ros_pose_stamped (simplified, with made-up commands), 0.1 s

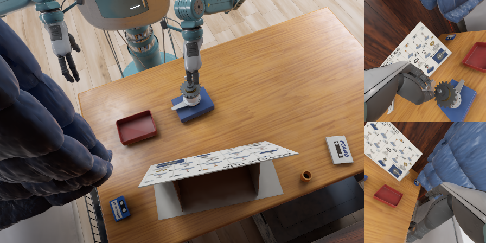R 501 -119 297, 0 0 -100, 100 0 0, 96, tips 15 -12 123, 21 106 124, 4 106 125. L 548 241 201, -1 0 -100, -100 1 1, 13, tips 16 -30 124, 25 -59 126, 7 -58 125. Base. Camera 1124 234 988, -47 -5 -88, 9 99 -11
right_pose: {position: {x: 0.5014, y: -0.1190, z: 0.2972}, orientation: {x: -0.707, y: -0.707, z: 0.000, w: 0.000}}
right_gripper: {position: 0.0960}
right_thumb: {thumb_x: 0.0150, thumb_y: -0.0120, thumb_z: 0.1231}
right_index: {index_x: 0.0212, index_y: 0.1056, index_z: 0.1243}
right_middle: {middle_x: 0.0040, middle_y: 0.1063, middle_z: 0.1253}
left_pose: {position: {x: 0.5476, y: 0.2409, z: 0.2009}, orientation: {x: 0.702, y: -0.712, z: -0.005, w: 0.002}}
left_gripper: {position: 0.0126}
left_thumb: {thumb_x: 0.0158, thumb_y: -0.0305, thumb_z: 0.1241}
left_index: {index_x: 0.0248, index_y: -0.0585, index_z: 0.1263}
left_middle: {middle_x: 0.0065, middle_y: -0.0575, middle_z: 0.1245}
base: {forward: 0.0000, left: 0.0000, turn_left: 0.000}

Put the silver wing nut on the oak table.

right_pose: {position: {x: 0.5011, y: -0.1183, z: 0.2975}, orientation: {x: -0.707, y: -0.707, z: 0.000, w: 0.000}}
left_pose: {position: {x: 0.5544, y: 0.2671, z: 0.1934}, orientation: {x: 0.647, y: -0.763, z: -0.004, w: 0.002}}
left_gripper: {position: 0.0006}
left_thumb: {thumb_x: 0.0178, thumb_y: -0.0461, thumb_z: 0.1195}
left_index: {index_x: 0.0221, index_y: -0.0475, index_z: 0.1226}
left_middle: {middle_x: 0.0062, middle_y: -0.0518, middle_z: 0.1218}
